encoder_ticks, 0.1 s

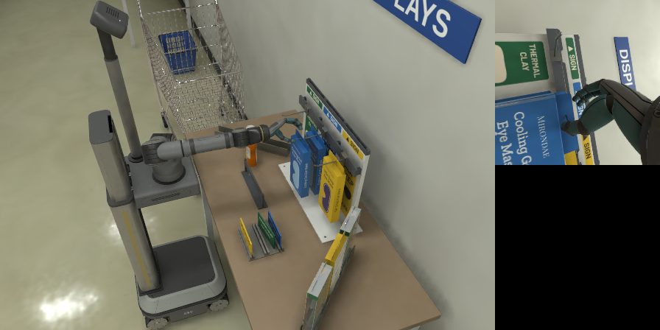R joints 109 56 99 100 7 6 -97, 540 -277 356, 79 -35 -51, 61 46 65, 41, tips 13 13 104, 20 67 106, 5 66 105. Torso joints 576. Base. Camera 23 -1406 1344, 20 71 -68, 95 -30 -3
3291,2690,3178,3191,2127,2116,943,41,13,13,104,20,67,106,5,66,105,576,0,0,2048

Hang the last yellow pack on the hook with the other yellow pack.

3344,2501,3184,3179,2194,2145,1050,42,13,13,104,20,67,106,5,66,105,576,0,0,2048
